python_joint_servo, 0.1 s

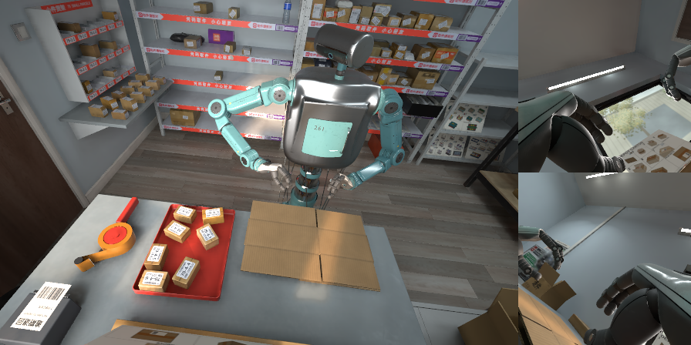R joints 4 70 -45 122 47 28 -6, 380 -169 105, 58 60 -55, 32 44 84, 32, tips 15 23 124, 21 70 125, 4 70 125. L joints 1 30 -50 109 39 35 -31, 384 18 104, 80 -56 -21, -13 19 -97, 32, tips 15 -23 124, 21 -70 125, 4 -71 125. Torso joints 358. Base. Camera 1109 -249 797, -75 -4 -66, -11 99 6
right.servo_j([0.062, 1.227, -0.784, 2.124, 0.828, 0.483, -0.103])
right.gripper.move(0.032)
right.move_thumb(0.015, 0.023, 0.124)
right.move_index(0.021, 0.070, 0.125)
right.move_middle(0.004, 0.070, 0.125)
left.servo_j([0.021, 0.520, -0.869, 1.902, 0.685, 0.603, -0.540])
left.gripper.move(0.032)
left.move_thumb(0.015, -0.023, 0.124)
left.move_index(0.021, -0.070, 0.125)
left.move_middle(0.004, -0.071, 0.125)
torso.move(0.358)
base.move(0.000, 0.000, 0.000)

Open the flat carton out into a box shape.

right.servo_j([0.010, 1.109, -0.810, 2.032, 0.779, 0.636, -0.149])
right.move_thumb(0.015, 0.024, 0.124)
left.servo_j([-0.058, 0.390, -0.863, 1.790, 0.635, 0.772, -0.621])
left.move_thumb(0.015, -0.024, 0.124)
left.move_middle(0.004, -0.070, 0.126)
